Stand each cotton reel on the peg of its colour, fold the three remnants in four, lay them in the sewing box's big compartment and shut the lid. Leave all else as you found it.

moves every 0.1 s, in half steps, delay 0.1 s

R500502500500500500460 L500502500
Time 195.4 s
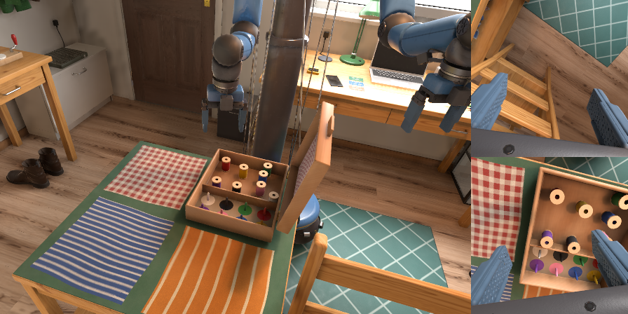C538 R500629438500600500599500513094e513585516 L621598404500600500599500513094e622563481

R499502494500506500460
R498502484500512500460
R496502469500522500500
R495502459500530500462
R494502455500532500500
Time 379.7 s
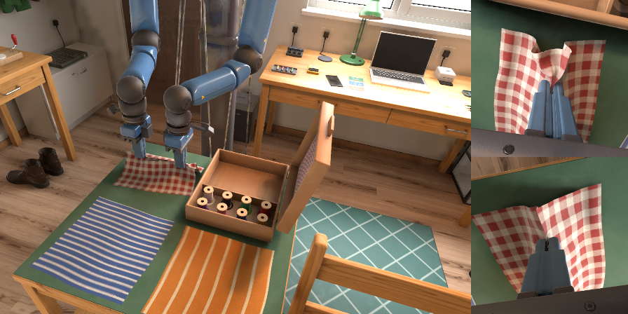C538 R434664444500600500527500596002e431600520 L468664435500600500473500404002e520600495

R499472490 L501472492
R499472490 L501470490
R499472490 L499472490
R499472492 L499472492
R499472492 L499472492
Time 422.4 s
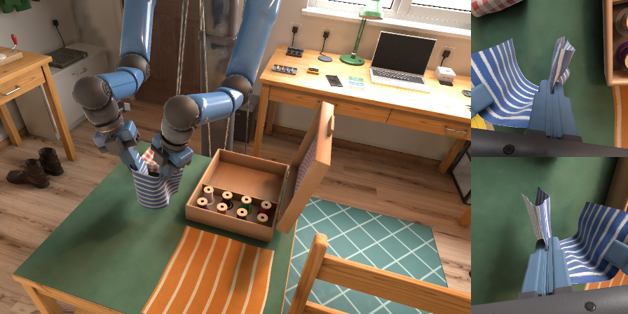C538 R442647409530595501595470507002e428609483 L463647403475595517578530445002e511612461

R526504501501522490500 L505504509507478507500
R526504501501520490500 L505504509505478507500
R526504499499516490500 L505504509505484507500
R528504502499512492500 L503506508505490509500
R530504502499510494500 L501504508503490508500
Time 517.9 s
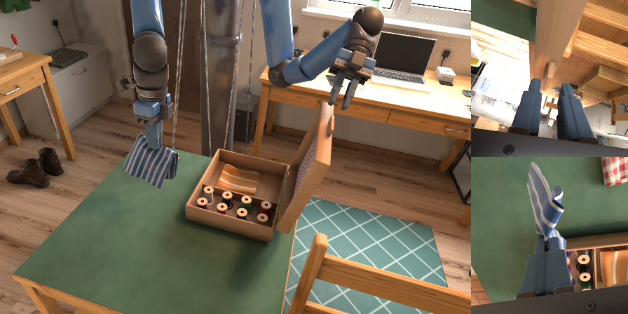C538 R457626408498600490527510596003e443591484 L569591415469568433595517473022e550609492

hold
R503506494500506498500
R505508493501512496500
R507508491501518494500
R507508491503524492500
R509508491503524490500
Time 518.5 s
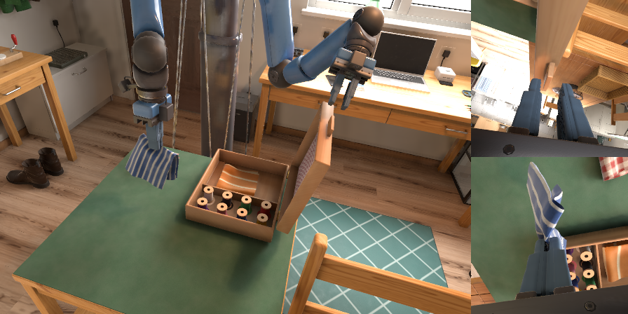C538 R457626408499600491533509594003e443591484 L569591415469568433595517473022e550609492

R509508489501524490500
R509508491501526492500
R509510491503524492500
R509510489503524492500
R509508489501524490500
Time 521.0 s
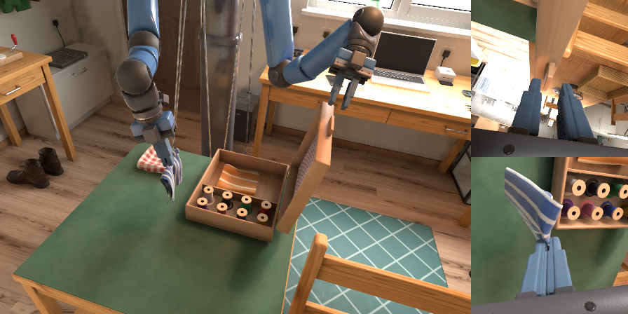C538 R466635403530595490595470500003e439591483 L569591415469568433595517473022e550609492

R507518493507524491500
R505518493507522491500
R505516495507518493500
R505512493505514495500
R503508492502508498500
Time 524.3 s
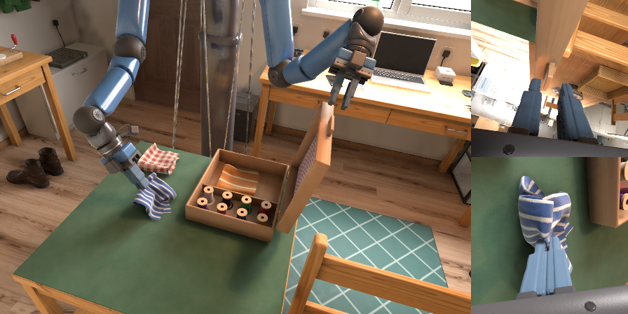C538 R446664408556581484578441478003e424598492 L569591415469568433595517473022e550609492

R473524503499500494500
R473524503499500494500
R471520502499500494500
R469520504499500494500
R471520502499500494500
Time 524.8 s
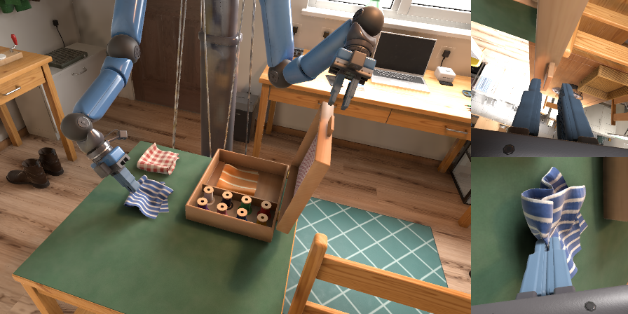C538 R439669410561577483575437479003e419597491 L569591415469568433595517473022e550609492

R478518501
R484514500500500498500
R490510499500500498500
hold
hold
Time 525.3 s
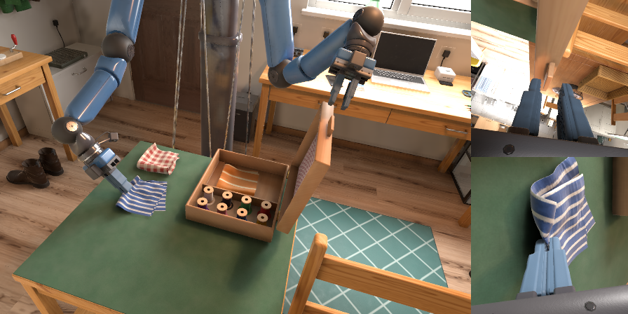C538 R432672412564574482572433480003e416596490 L569591415469568433595517473022e550609492

hold
R503508494500498500500
R505508495500494502500
R505506495498492502500
R505506495498490502500
R507508495498488504500
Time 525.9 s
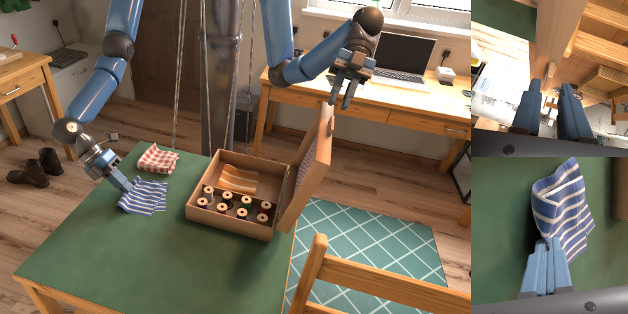C538 R433672412564575484573434483003e416595489 L569591415469568433595517473022e550609492

R507508493499488504500
R505506493500488502500
R505508493498488502500
R505510493498488504500
R505508493498488504500
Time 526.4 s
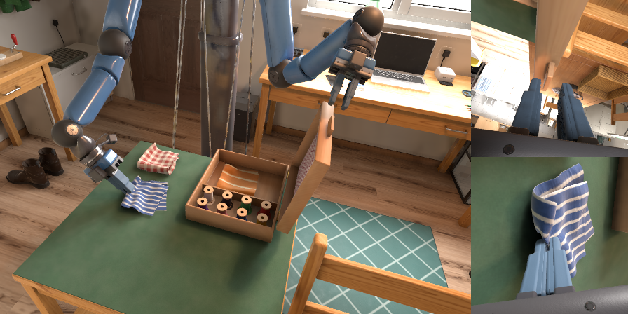C538 R434672412564576490576435493003e416591484 L569591415469568433595517473022e550609492

R505508491498488504500
R505510491498488504500
R505510491499490504500
R505510491500490502500
R503510490498490502500
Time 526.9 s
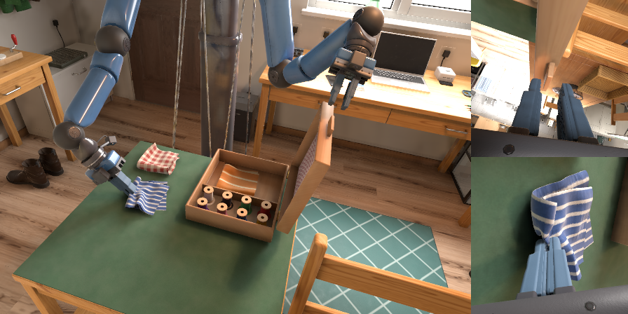C538 R436673412562578494578438502003e416587479 L569591415469568433595517473022e550609492

R501510490498494502500
R501510490500496502500
hold
hold
hold
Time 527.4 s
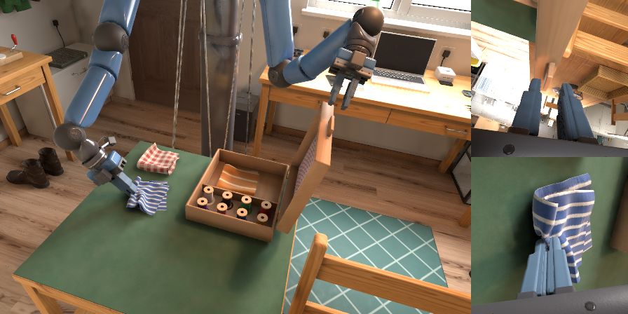C538 R436673412561579497579439508003e416585477 L569591415469568433595517473022e550609492

L485506494502500498478
L465506491502500496500
L447506489505500495500
L433506487505502493500
L427508487507502493500
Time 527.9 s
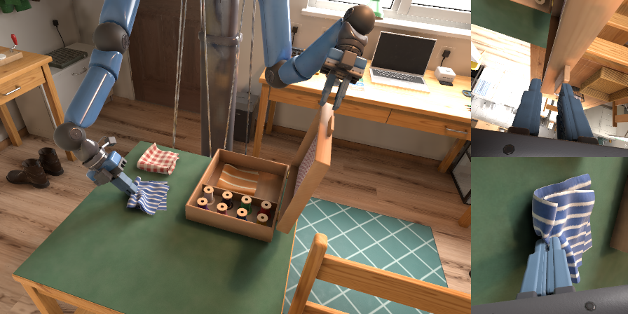C538 R437673412561579497579439508003e416585477 L561592414471570435595515473016e547609493

L429508487507500493500
L429508487505500493500
L431512487505502493500
L431520489509502495500
L433530489512500500500
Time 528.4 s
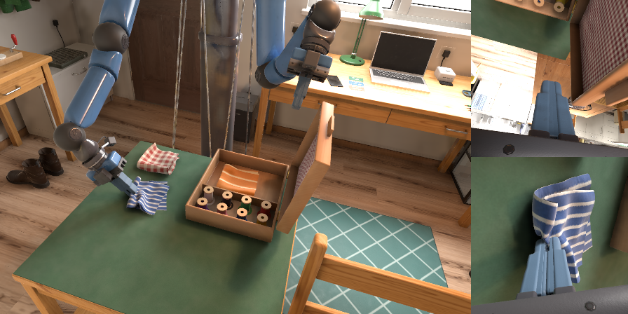C538 R436673412561579497579439508003e416585477 L541593411476576439596509473000e539610493

L435540488514498502500
L437542488514498502500
L437542490512500500500
L435544492512500500500
L435544492514500502500
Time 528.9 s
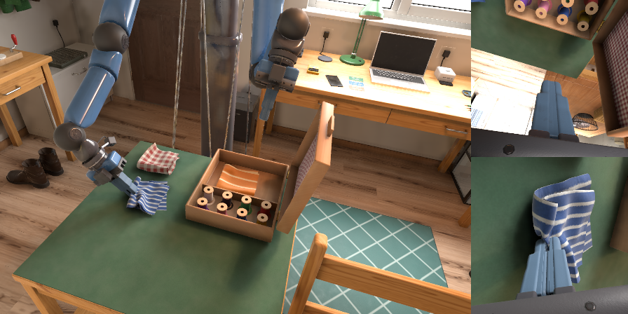C538 R436673412561579497579439508003e417585477 L522602409477582448596512476000e534611494

L435542490514500502500
L435542488512498500500
L437542490512498500500
L437542490514500502500
L435542490514500502500
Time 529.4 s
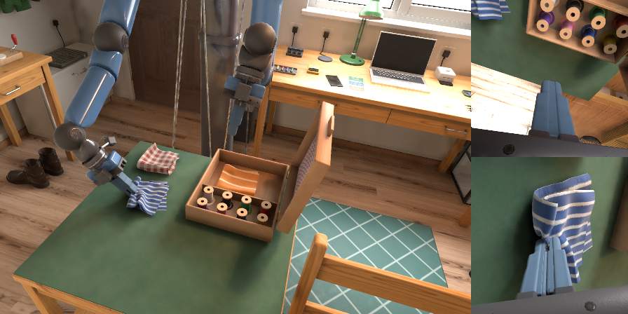C538 R436673412561579497579439508003e417585477 L503614407478588459597515479000e530610492

L437544490514498502500
L438546492514498502500
L439548490512500502500
L441550490514500504500
L443552491513500506500
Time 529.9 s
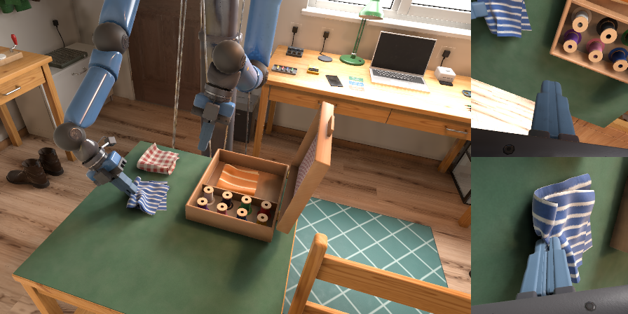C538 R436673412561579497579439508003e417585477 L487624406477592469597518482000e525609487

L443552491513500506500
L443552491514500504500
L443552491514500504500
L443552491513500506500
L443552491513500506500
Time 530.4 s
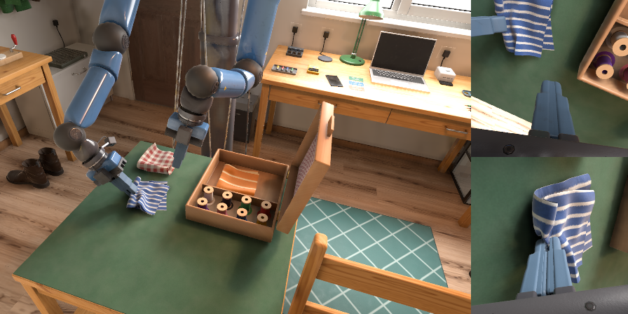C538 R437673412561579497579439508003e417585477 L471638404474595481596524485000e519606481

L443552491514500504500
L443552491514500504500
L443552491513500506500
L445552491513498506500
L451558492510498503500
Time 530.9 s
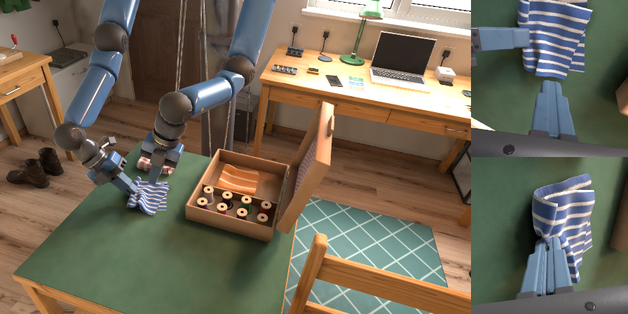C538 R436673412561579497579439508003e417585477 L453653402470595495595530489000e512601472

L459562491506500503500
L471554492
L483542494
L493526495
hold
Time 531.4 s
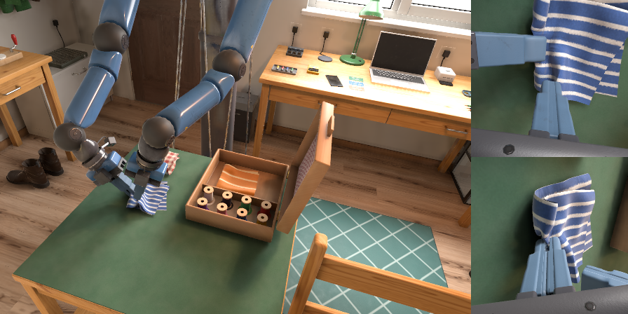C538 R436673412561579497579439508003e417585477 L442667401468595500594532491000e505594465

hold
L501508494
L501514494
L503516494
L502518496
